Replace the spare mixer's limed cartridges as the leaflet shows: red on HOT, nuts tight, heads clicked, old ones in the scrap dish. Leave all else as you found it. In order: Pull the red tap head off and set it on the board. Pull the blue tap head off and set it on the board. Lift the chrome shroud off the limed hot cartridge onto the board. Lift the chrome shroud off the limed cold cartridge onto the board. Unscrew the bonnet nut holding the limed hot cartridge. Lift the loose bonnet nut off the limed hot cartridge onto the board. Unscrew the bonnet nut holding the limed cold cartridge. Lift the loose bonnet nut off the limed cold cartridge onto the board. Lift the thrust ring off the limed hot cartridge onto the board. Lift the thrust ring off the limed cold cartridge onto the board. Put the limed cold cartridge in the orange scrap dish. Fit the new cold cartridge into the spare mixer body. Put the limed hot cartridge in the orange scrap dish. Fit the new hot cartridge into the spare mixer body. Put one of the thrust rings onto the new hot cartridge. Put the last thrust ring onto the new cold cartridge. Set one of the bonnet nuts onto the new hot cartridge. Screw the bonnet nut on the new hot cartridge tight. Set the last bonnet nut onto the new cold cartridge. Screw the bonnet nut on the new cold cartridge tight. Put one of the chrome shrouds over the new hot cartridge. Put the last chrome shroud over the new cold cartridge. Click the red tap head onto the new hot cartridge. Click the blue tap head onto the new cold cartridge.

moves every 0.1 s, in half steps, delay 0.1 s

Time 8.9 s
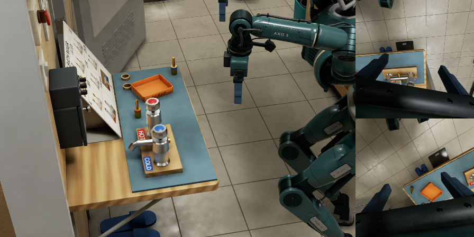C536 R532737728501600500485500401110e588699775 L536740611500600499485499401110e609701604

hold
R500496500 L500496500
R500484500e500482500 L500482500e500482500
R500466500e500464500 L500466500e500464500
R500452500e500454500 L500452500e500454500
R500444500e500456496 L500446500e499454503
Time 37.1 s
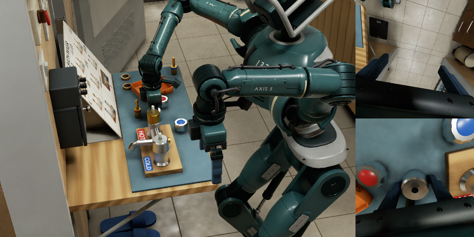C536 R468811678500600500517500401063e498726740 L509718504500600499518499402110e580679522

R500432500
R501422497500500500505
R502412492
R505410479
R505410463e492456477
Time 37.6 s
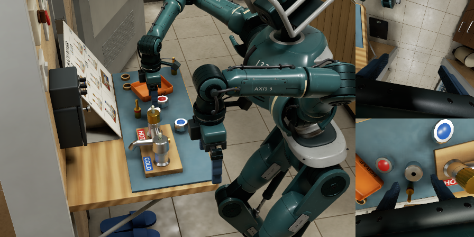C536 R468791677500600500517500401068e501719742 L509718504500600499518499402110e580679522

R506420444
R507432425
R509450413
R510464406499500498500
R513480402e463472415
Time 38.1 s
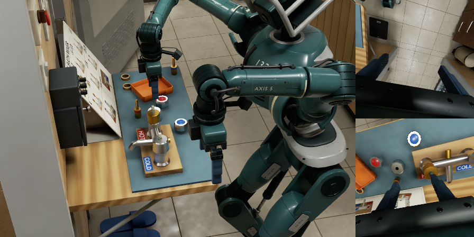C536 R470773659500600500517500401068e496709731 L509718504500600499518499402110e580679522

R512490398e466472409
R510496397
R511504398
R511512398
R511518398
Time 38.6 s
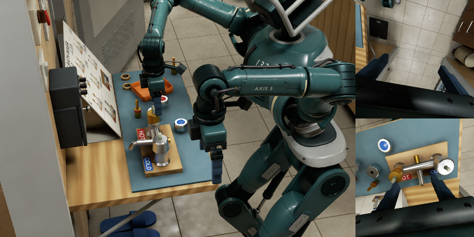C536 R473771632500600500517500401068e487704707 L509718504500600499518499402110e580679522

R509524408e488508411
R508528427
R505522454
R500510479
R500502496
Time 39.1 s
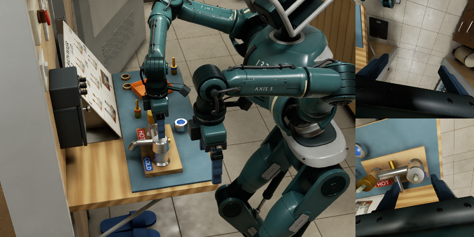C536 R475777613500600500517500401068e484706686 L509718504500600499518499402110e580679522

R500500500500500500500
hold
hold
R500520500
R500538500
R501552502
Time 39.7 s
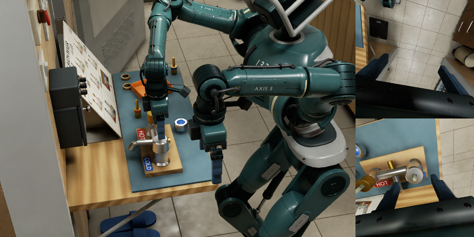C536 R475778613500600500517500401068e484707686 L509718504500600499518499402110e580679522

R500552500
R500550500
R500546500e496514493
R500530500e497510495
R500516500e499504498
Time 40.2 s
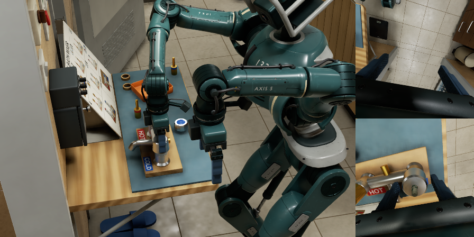C536 R475791613500600500517500401068e482713684 L509718504500600499518499402110e580679522

Re500502500
hold
hold
R500500500500500500460
R500500500500500500460
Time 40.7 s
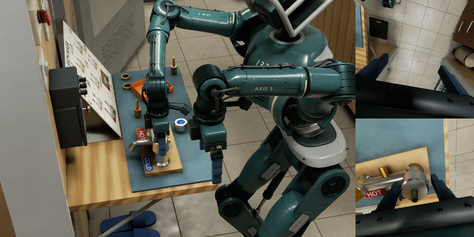C536 R475793613500600500517500401068e482714684 L509718504500600499518499402110e580679522

R500500500500500500460
R500500500500500500460
R500500500500500500460
R500500500500500500490
R500500500500500500490
R500500500500500500490
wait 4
R500496500
R500490500
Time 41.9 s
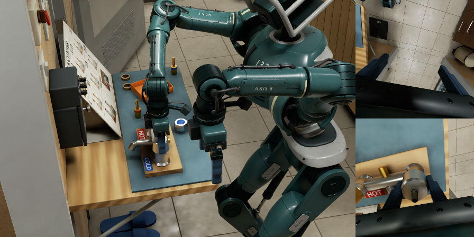C536 R475793613500600500517500401050e482714684 L509718504500600499518499402110e580679522

R500482500
R500478500
R500466500
R500454500
R500446500
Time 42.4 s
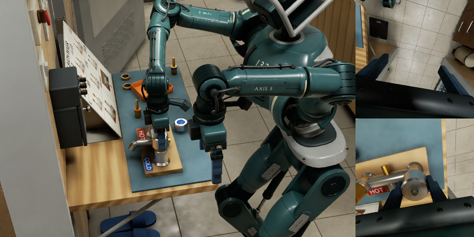C536 R475788613500600500517500401050e482712684 L509718504500600499518499402110e580679522

R500448500
R500448500
R502452499e509474504
R500470500e507480501
R500488500
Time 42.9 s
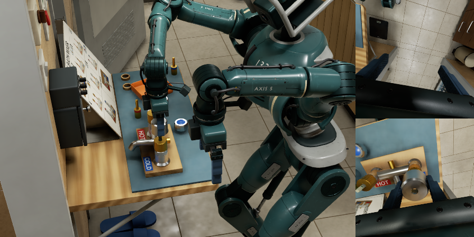C536 R475775613500600500517500401050e484706686 L509718504500600499518499402110e580679522

hold
R500500500
R504500503
R515492519
R527488538
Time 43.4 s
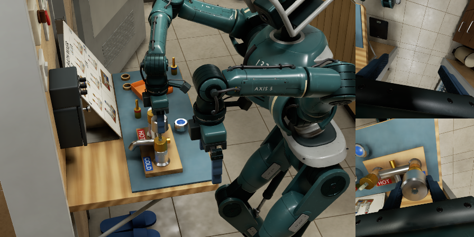C536 R476773613500600500517500401050e484705686 L509718504500600499518499402110e580679522

R542504557
R553528567
R553550567
R548562563e502512549
R541572555e500518537
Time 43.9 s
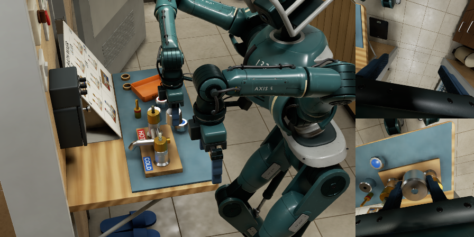C536 R488779629500600500517500401050e485704700 L509718504500600499518499402110e580679522

R537580546e495528523
R529588537e489538513
R522590527e487542500
R514586517e486544492
R507572508e487540489
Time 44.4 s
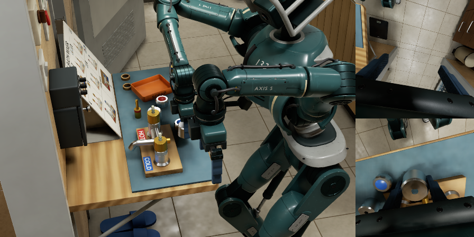C536 R496802639500600500517500401050e484712705 L509718504500600499518499402110e580679522

R501550502e491530491
R500530500e495518491
R500516500
R500510500
hold
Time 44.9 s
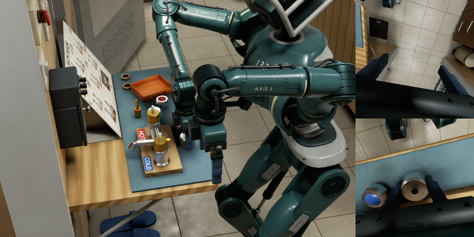C536 R496812640500600500517500401050e481719703 L509718504500600499518499402110e580679522

hold
hold
R500502500500500500513
hold
hold
hold
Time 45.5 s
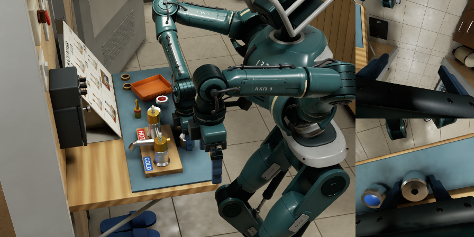C536 R496812640500600501517501401063e481719703 L509718504500600499518499402110e580679522

R500492500
R500476500
R500460500
R500450500
R496440502500508500496
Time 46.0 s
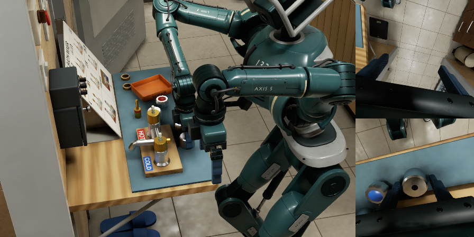C536 R496808639500600500517500401063e482717704 L509718504500600499518499402110e580679522

R493428504500524500500e517456523
R483420507500536500500e522452527
R470420512500540500500e524458532
R452426517499540498500e526470538
R440436524499538498500
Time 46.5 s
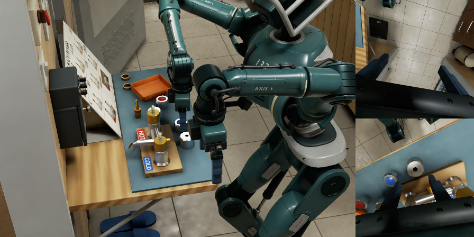C536 R492789641500600500495500400059e487706711 L509718504500600499518499402110e580679522

R430446527500538500500
R422460529500540500500
R426478527500540500500
R438496525500538500500
R461506517502530499500
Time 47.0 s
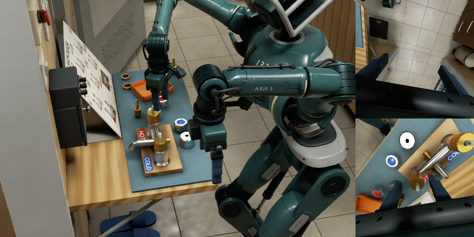C536 R474776648500600499459500409059e491704719 L509718504500600499518499402110e580679522

R482504505
R496502500501504502500
R500500500
hold
R500510500
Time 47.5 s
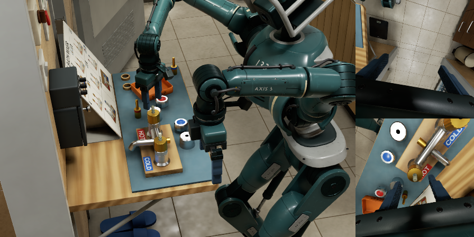C536 R469777650500600500447500415059e491705719 L509718504500600499518499402110e580679522

R502528499e495504496
R502544499
R500552500
R500554500
R500550500
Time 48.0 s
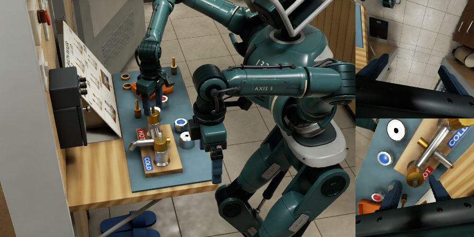C536 R469785650500600500447500415059e489707718 L509718504500600499518499402110e580679522

R499536498
R500522500
R500510500
hold
hold
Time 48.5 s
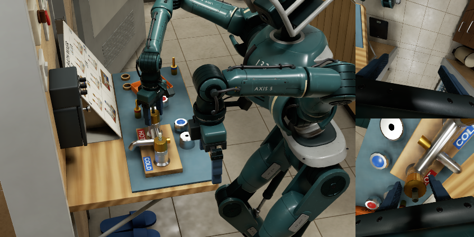C536 R469793650500600500447500415059e488711717 L509718504500600499518499402110e580679522

R500498500500500500460
R500498500500500500460
R500500500500500500460
R500500500500500500460
R500500500500500500490
